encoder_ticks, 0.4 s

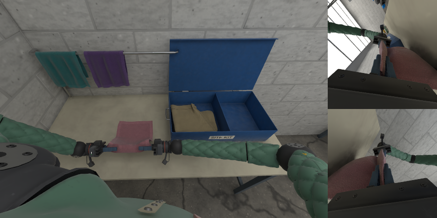R joints 54 18 -110 97 9 29 79, 417 274 120, -37 93 0, -68 -27 68, 11. L joints 42 83 -112 108 27 60 50, 363 409 119, 37 -93 0, 68 28 -68, 11. Torso joints 923. Base. Head 20 49. Camera 134 34 859, 61 22 -76, 34 -94 0
2666,2253,793,3150,2148,2374,2947,11,2527,2989,769,3279,2358,2730,2612,11,923,0,0,2048,2277,2603

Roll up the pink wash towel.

2641,2263,832,3152,2063,2370,2805,9,2512,2995,792,3282,2352,2726,2409,9,923,0,0,2048,2276,2603
